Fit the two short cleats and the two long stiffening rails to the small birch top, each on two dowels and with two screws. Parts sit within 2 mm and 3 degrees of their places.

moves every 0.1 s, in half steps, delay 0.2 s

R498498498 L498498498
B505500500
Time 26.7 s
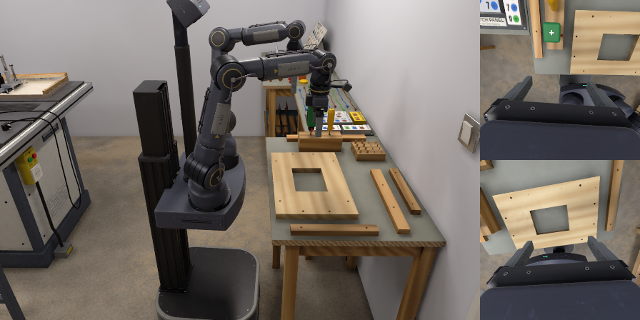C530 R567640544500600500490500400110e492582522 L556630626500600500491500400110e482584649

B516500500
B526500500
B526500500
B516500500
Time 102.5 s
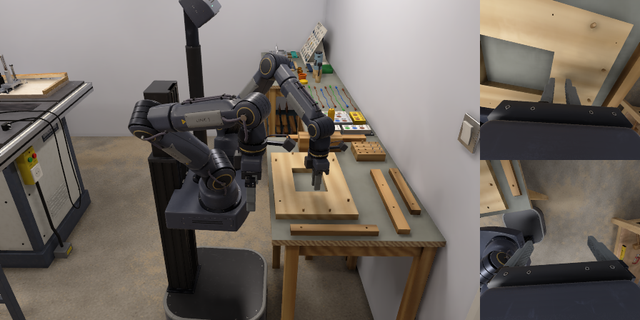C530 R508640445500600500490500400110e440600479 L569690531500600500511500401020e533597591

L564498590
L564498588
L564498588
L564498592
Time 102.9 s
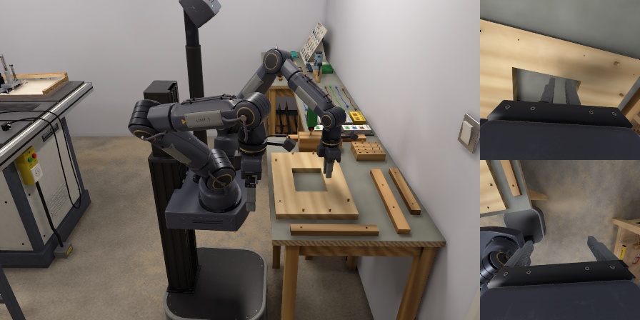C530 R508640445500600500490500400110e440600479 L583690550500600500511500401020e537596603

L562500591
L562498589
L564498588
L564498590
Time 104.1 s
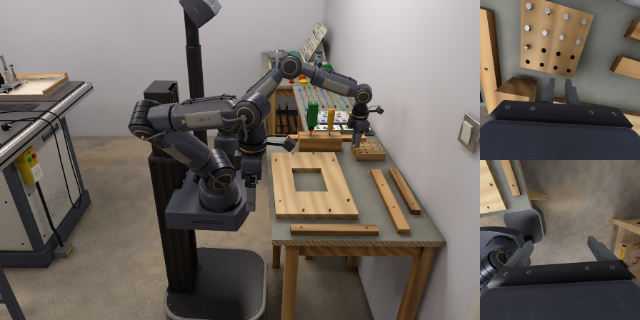C530 R508640445500600500490500400110e440600479 L626690609500600499511499401020e552608627

L542498559
L527500541
L511500521
L503498508
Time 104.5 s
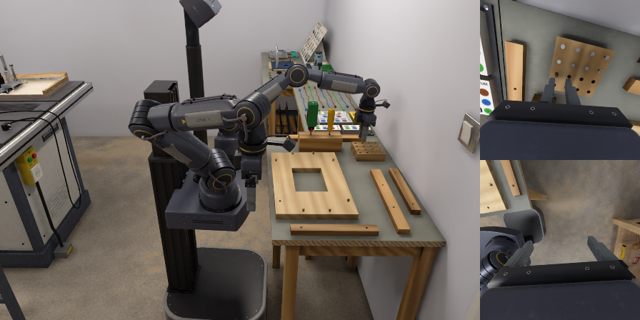C530 R508640445500600500490500400110e440600479 L637689623500600500510500401020e559618631

hold
hold
hold
hold
L498512500
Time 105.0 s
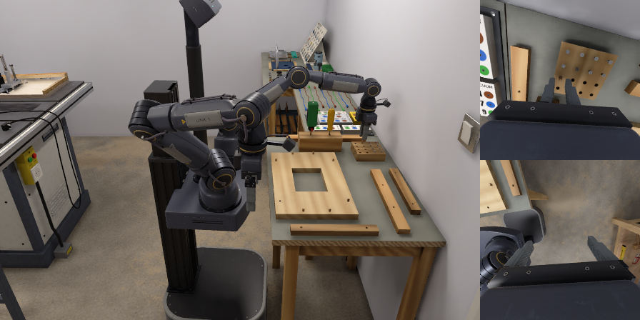C530 R508640445500600500490500400110e440600479 L638689625500600500510500401020e560620631

L498524498
L498526500
L498518500
L498510500
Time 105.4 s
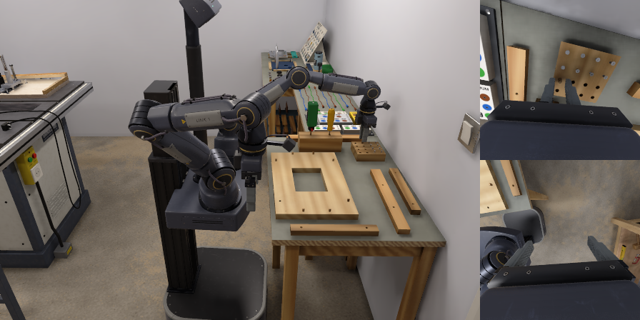C530 R508640445500600500490500400110e440600479 L638693625500600500511500401020e561621631

hold
hold
hold
L498498502500500500480
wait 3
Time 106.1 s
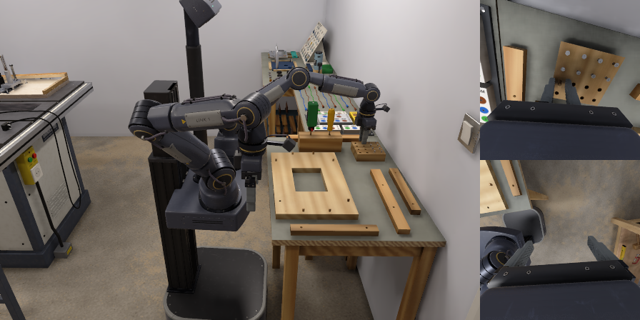C530 R508640445500600500490500400110e440600479 L638695625500600500511500401020e561621631

hold
hold
L498494500
L498484500
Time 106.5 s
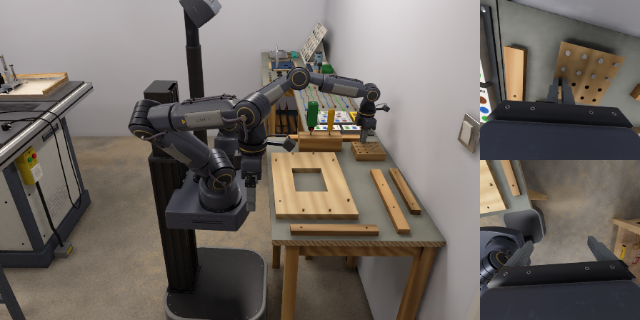C530 R508640445500600500490500400110e440600479 L638695625500600500511500401006e561621631

L498470500
L498460500
L487462492
L470472474
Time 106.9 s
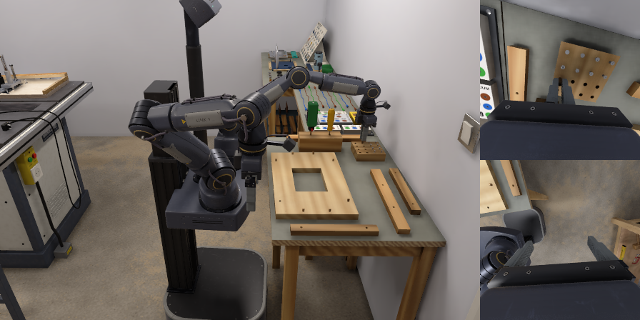C530 R508640445500600500490500400110e440600479 L638691625500600500511500401006e560621631

L452482454
L435490438
L424496427
L422498425498500500500
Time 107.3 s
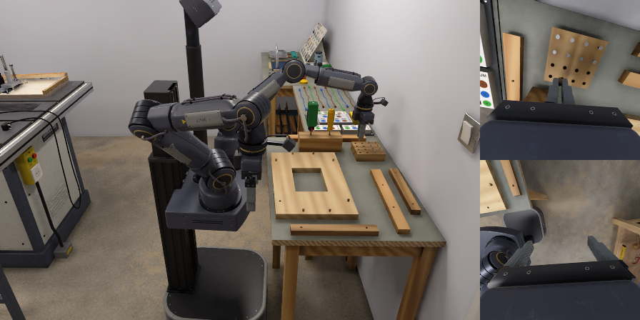C530 R508640445500600500490500400110e440600479 L630685617500600501511501401006e556613630

L422498425
L424498427
L424500425
L424500427
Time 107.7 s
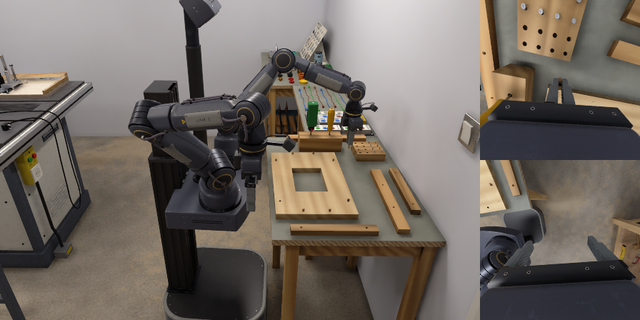C530 R508640445500600500490500400110e440600479 L614685601500600500511500401006e546602627

L424498427
L422498427
L424498427
L424500427
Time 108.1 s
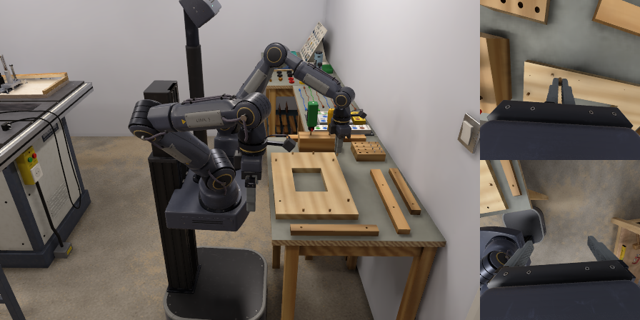C530 R508640445500600500490500400110e440600479 L598685584500600500511500401006e538595623

L424498427
L424498425
L424498427
L424500429
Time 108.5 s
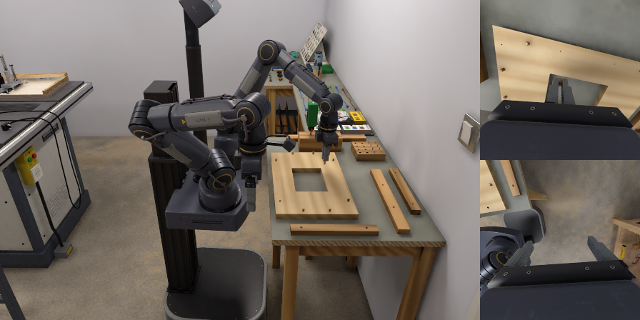C530 R508640445500600500490500400110e440600479 L581685568500600500511500401006e532591617

L422500425
L424498427e487496465
L424498429e487498463
L424500427e482500458
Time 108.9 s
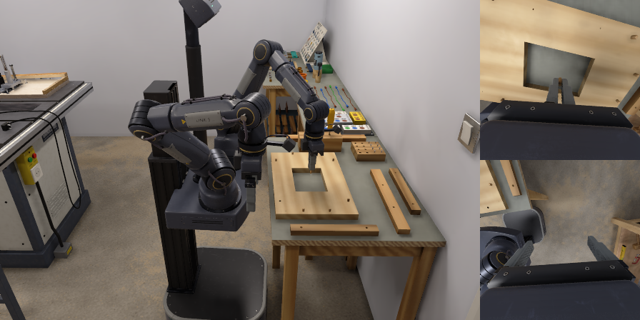C530 R508640445500600500490500400110e440600479 L565685551500600500511500401006e528589610

L424498425e480502452
L424498427e479504450
L426502431e479506450
L431506434e481508450
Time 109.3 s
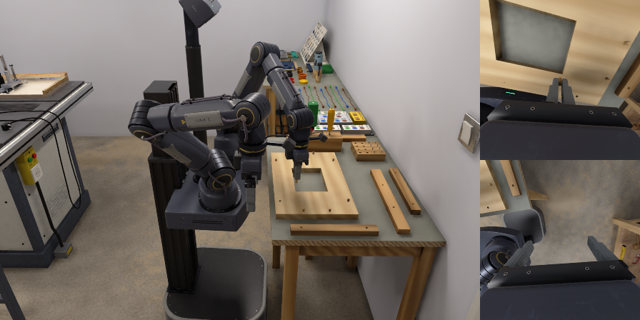C530 R508640445500600500490500400110e440600479 L549685535500600501511501401006e524589600

L445512447e486510455
L465518466
L482516484
L491508495
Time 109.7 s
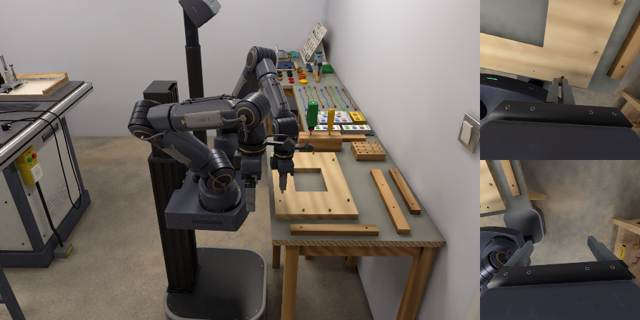C530 R508640445500600500490500400110e440600479 L536687522500600501511501401006e520591590

hold
hold
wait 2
L502508504
L502516504
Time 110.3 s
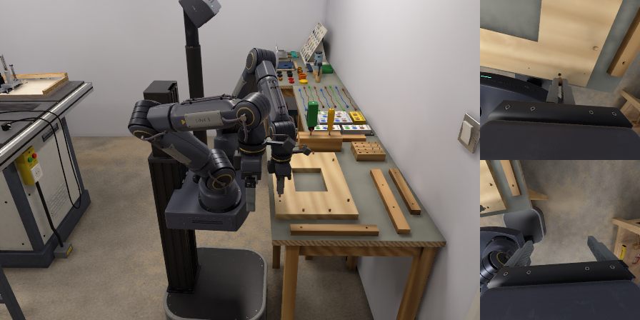C530 R508640445500600500490500400110e440600479 L534689521500600500511500401006e520592587

L501518504
L498516502500500498500
L498514502
L500512502
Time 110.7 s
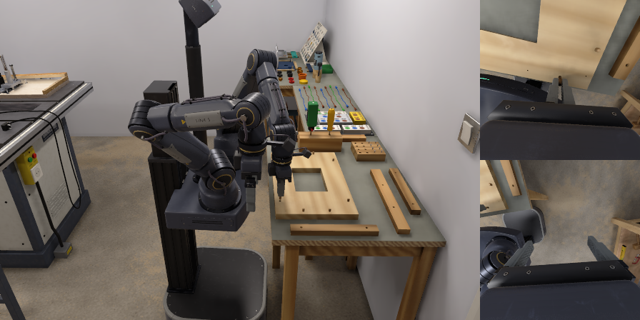C530 R508640445500600500490500400110e440600479 L535692521500600500511500401006e521593586

L500512502
L498514502
L498512502
hold
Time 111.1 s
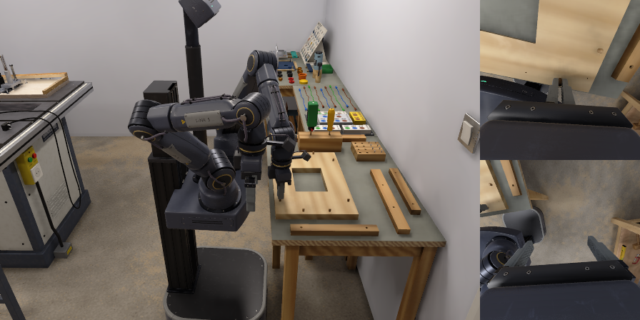C530 R508640445500600500490500400110e440600479 L535695521500600500511500401006e521593585

hold
hold
L498504502500500500514
hold
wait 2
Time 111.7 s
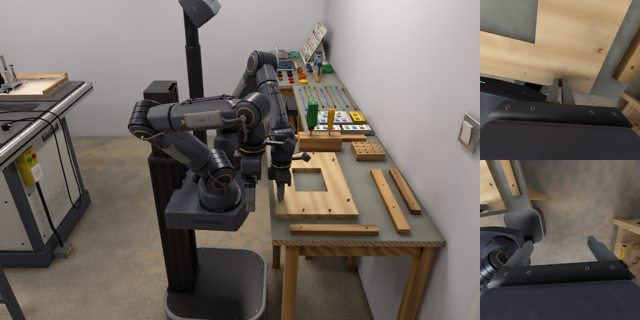C530 R508640445500600500490500400110e440600479 L535696521501600500511500401006e521594584

hold
hold
L500496502
L500482502
L499472504
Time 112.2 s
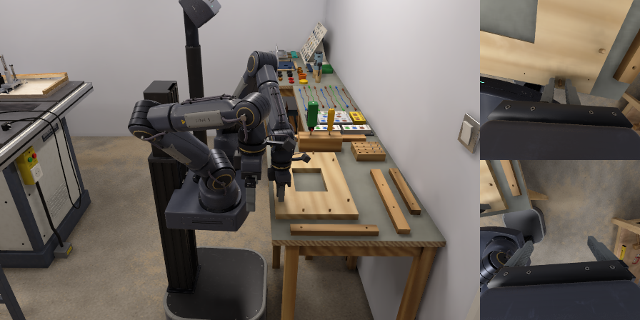C530 R508640445500600500490500400110e440600479 L535697521501600500511500401020e521594584

L496476515
L495492525
L497512521
L499524508
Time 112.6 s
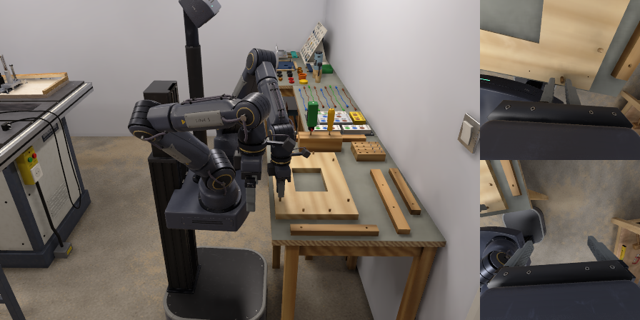C530 R508640445500600500490500400110e440600479 L534692523501600500511500401020e520592587

L498534502
L499542504
L499542506502500502500
L499544506
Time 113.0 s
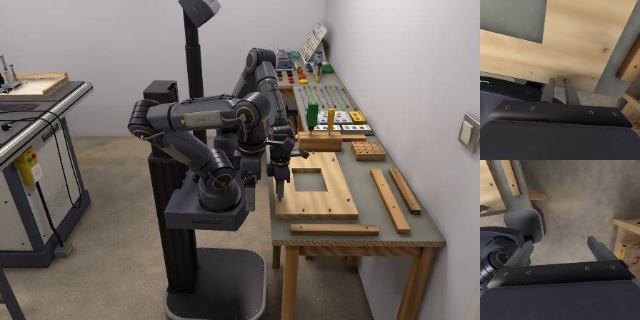C530 R508640445500600500490500400110e440600479 L534695524501600499511499401020e520592587

L499542506
hold
R502500500 L502500502500500500500
hold
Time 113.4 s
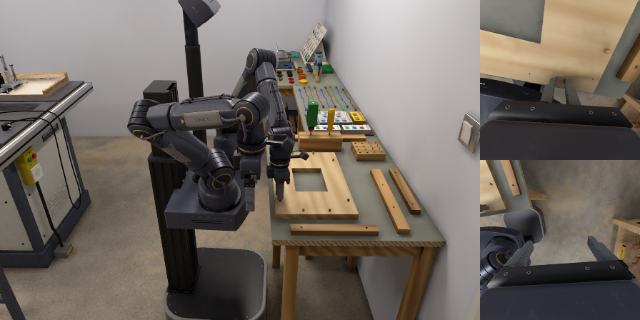C530 R507640445500600500490500400110e440600479 L534696523501600497511497401020e521592587

hold
hold
hold
L498484502
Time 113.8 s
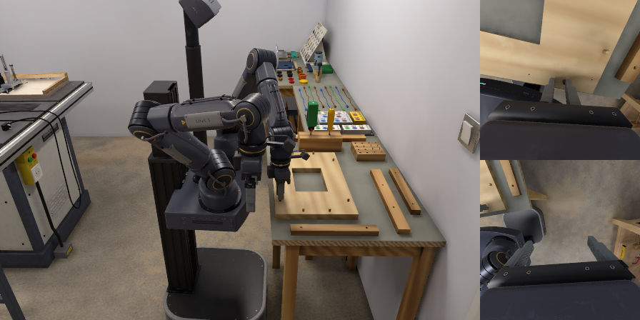C530 R508640445500600500490500400110e440601479 L535696523501600497511497401021e520592588

L498472502
L498476502
hold
hold
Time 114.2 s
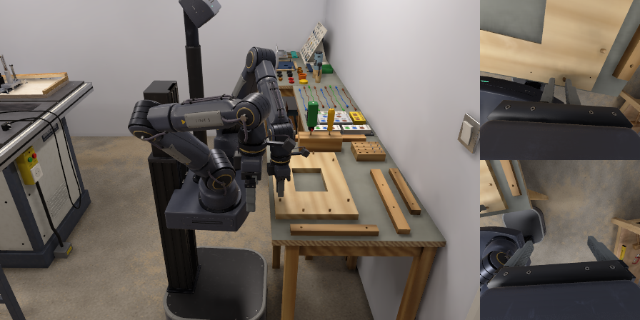C530 R508640445500600500490500400110e440600479 L535693523501600497511497401020e520591589

hold
hold
hold
L500500502
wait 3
R498494502 L498496500
R498484502e500486500 L498486500e502488498
R498472502e500470500 L498472502e504472498
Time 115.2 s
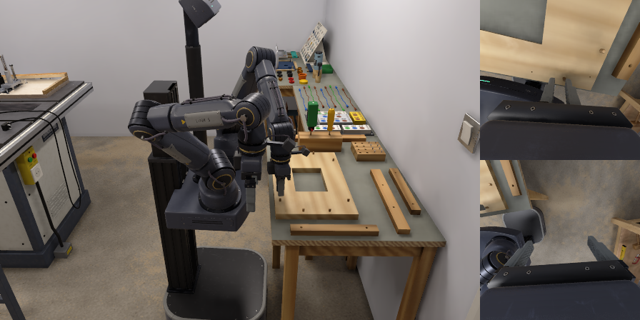C530 R508640445500600500490500400110e440600479 L535692524501600498511497401020e520591589

R499460504e500460500 L501460504e502460498
R499448504e502456500 L498450502e498456500
R498446502e504456499 L498446500e498456502
R500452502e502456500 L498450502e498458500
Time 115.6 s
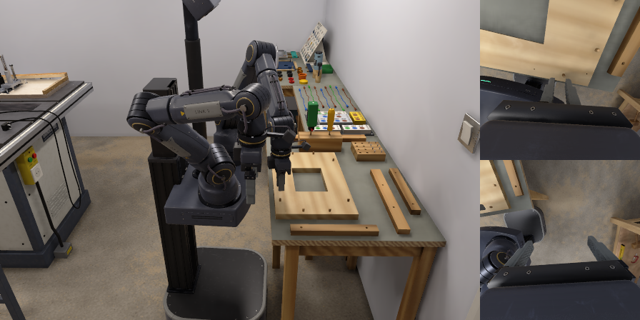C530 R508633445500600500490500400110e440595479 L535686524501600498511497401020e520586589

R500460502e500460500 L500460502e500460498
R498458502e500458500 L500458502e500460498
R498458502e500458500 L498460502e502460498
R498458502e500458500 L498458502e502460498
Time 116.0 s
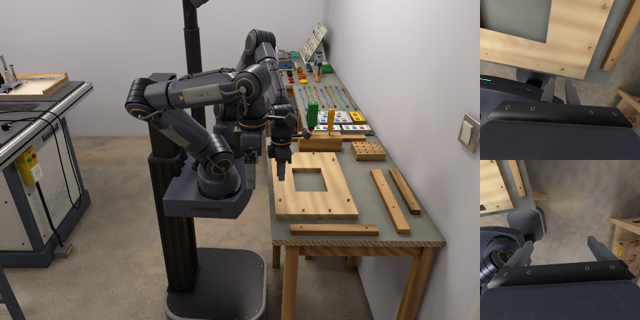C530 R508624445500600500490500400110e440586479 L535676523501600498511497401020e519576590

R498456502e500458500 L498458502e500458498
R498460502e500460500 L498460502e499460496
R498460502e500460500 L498460502e500462498
R498462502e500460500 L500462502e501462496
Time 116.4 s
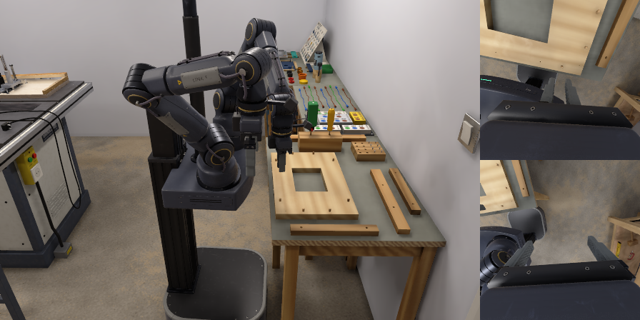C530 R508614445500600500490500400110e440576479 L535666523501600497511497401020e520567590

R498472502e496464499 L500474502e503466492
L498490502
L498498502
hold
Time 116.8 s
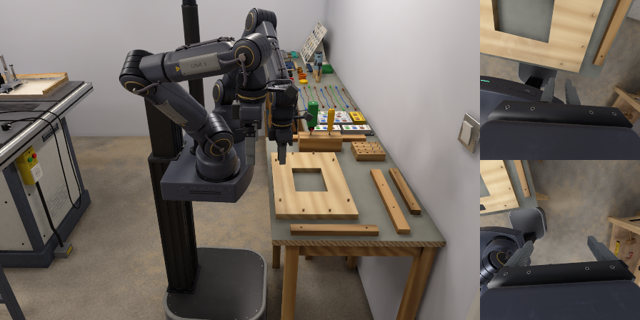C530 R508607445500600500490500400110e440568479 L535660523501600497511497401020e520559589

R501496504
hold
B500500499
B498500492
B494499478
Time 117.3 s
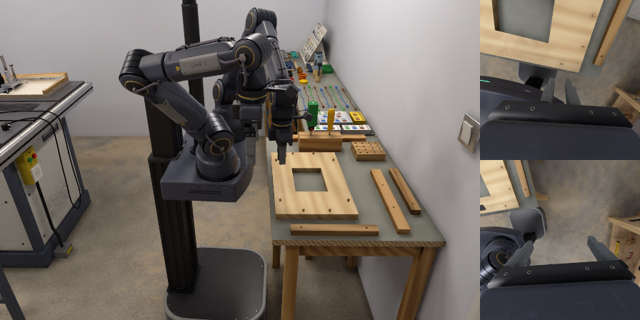C530 R508608445500600500490500400110e440568479 L535660523501600497511497401020e520558589

B490498462
B487497448
B485497438
B483497431
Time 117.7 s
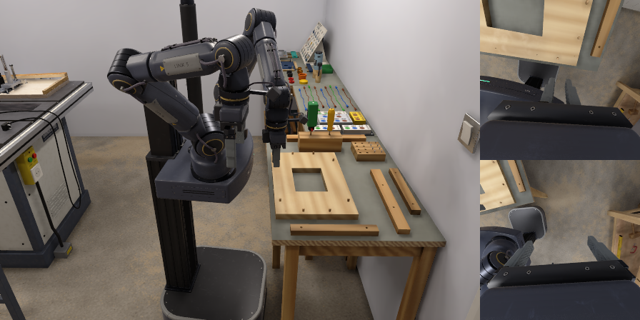C530 R495608442500600500482500402110e432568480 L528660518501600497502497400020e518558585

B483497430
B483497431
B485497437
B487498447
